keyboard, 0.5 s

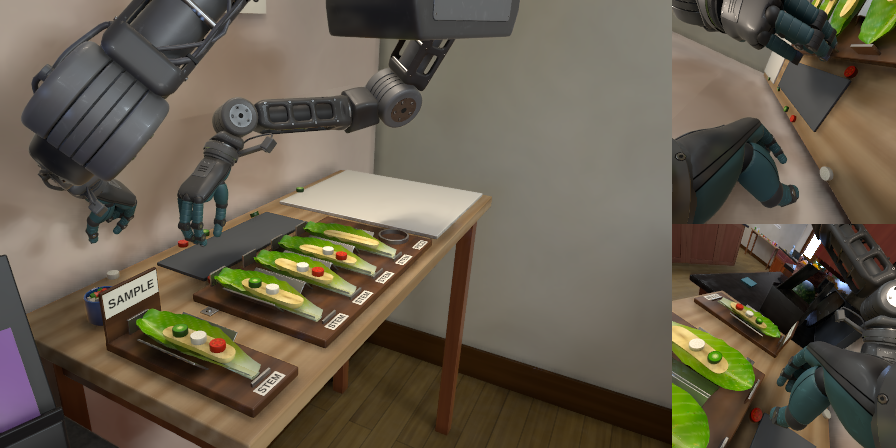R -228 380 898, -1 100 0, -50 -1 -86, 30, tips 15 24 124, 23 69 126, 6 69 125, -10 40 66. L -422 385 910, -43 87 25, -50 0 -86, 21, tips 15 -21 125, 15 -72 126, 7 -44 74, -10 -40 66. Base. Camera 479, 1 37 93, 100 -2 0

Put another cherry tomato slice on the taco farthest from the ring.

R> d3 f49 w1
